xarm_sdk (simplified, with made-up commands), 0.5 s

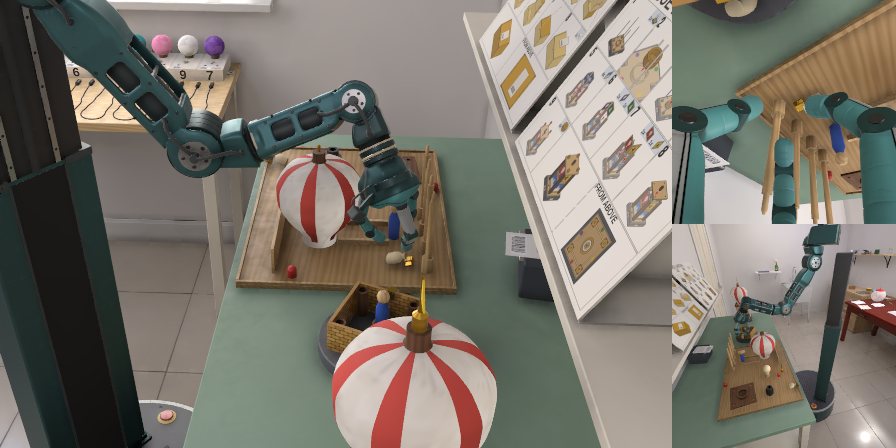R 499 313 131, 7 24 -97, -88 46 5, 42, tips 0 -29 153, 25 15 152, -25 15 152. Base. Camera 1068 -591 838, -51 66 -54, 79 62 1
arm.set_servo_cartesian([498.9, 313.3, 130.6, 176.8, 14.0, -118.4])
arm.set_gripper_position(242)
arm.move_thumb(0.0, -29.4, 152.5)
arm.move_index(25.5, 14.7, 152.4)
arm.move_middle(-25.4, 14.6, 152.1)
base.move(0.0, 0.0, 0.0)

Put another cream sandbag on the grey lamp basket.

arm.set_servo_cartesian([448.9, 373.2, 73.2, 184.5, 8.4, -123.2])
arm.set_gripper_position(243)
arm.move_index(25.8, 14.3, 152.3)
arm.move_middle(-25.7, 14.2, 152.1)
base.move(0.1, 0.0, 0.0)
